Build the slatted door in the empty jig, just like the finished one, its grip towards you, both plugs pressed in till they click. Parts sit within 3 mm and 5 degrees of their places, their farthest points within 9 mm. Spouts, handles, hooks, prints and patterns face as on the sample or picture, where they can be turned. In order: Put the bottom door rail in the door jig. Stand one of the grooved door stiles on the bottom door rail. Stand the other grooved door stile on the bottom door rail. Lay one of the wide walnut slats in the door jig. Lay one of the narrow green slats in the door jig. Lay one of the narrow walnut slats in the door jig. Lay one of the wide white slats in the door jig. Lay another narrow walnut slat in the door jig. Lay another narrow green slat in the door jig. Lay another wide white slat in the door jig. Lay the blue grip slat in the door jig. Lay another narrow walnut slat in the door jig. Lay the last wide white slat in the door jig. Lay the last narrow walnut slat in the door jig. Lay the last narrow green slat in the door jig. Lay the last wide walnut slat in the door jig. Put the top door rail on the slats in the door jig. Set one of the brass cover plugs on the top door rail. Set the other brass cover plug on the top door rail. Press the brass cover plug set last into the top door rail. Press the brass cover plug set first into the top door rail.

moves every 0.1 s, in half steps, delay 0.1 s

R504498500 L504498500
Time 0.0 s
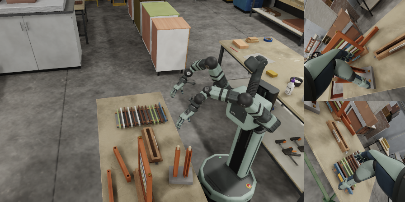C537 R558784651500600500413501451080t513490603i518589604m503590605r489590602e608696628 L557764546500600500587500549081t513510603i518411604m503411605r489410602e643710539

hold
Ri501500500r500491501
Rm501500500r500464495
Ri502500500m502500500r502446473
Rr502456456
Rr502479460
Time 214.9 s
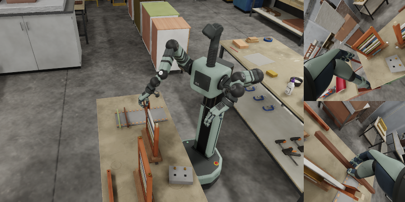C537 R492763588513599505402513485007t513529604i520549605m506549605r492536547e540670641 L585707489500600500592500538081t513510603i518411604m503411605r489410602e652673548

R555462453500490500500
R535494471500494500500
R517526488
R504540500
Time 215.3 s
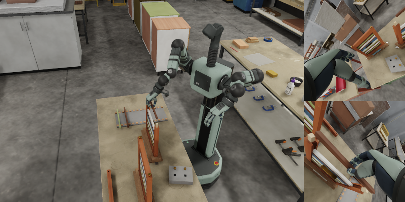C537 R506755576512599506404513477007t513529604i520549605m506549605r492536547e548669638 L585707489500600500592500538081t513510603i518411604m503411605r489410602e652673548

R499538504
R499532504
R502526504
R502516504
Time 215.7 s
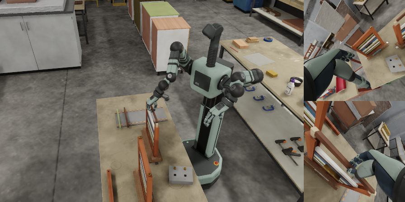C537 R507763576513599506404514477007t513529604i520549605m506549605r492536547e546672635 L585707489500600500592500538081t513510603i518411604m503411605r489410602e651673548

hold
hold
hold
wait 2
R500498504
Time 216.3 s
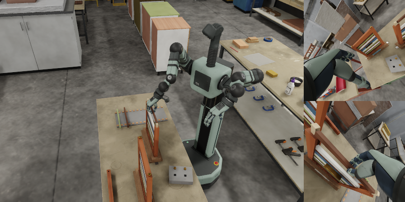C537 R507766576513599506404514477007t513529604i520549605m506549605r492536547e546673634 L585707489500600500592500538081t513510603i518411604m503411605r489410602e652673548

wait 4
R501498506
hold
hold
hold
R499506504
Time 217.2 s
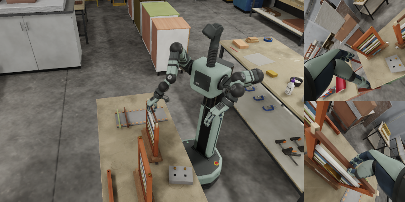C537 R507766576513599506404514477007t513529604i520549605m506549605r492536547e546673634 L585707489500600500592500538081t513510603i518411604m503411605r489410602e652673548

R497512504502500500500
R496510502
R496506500
R494506503
